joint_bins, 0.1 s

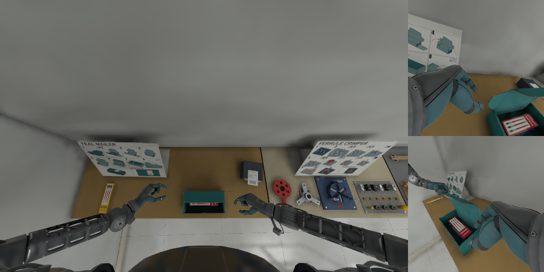R joints -6 77 -72 118 26 14 46, 130 -176 918, -31 60 -74, 86 51 5, 16, tips 15 25 124, 15 69 126, 6 43 74, -10 40 66. L joints -6 76 -75 113 71 30 27, 201 213 914, 0 -77 -64, -100 0 0, 17, tips 15 -24 125, 15 -69 126, 6 -43 74, -10 -40 66. Torso joints 557. Base. Head 0 69. Camera 216 0 1696, 36 0 -93, 0 -100 0

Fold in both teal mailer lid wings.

128 128 128 126 152 134 115 43 128 128 128 128 128 128 128 128 128 128 128 128 128 128 128 128 128 128 128 44 128 128 128 128 128 128 128 128 128 128 128 128 128 128 128 128 128 128
